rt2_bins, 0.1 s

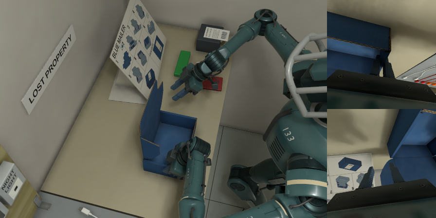R 499 -183 135, 62 23 -75, -35 94 1, 44. L 457 102 58, 47 -1 -88, 1 100 0, 10. Base. Camera 332 637 1150, 15 -58 -80, -97 -25 0

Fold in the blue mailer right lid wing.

0 140 134 129 129 124 136 153 128 128 126 128 128 128 238 128 128 128
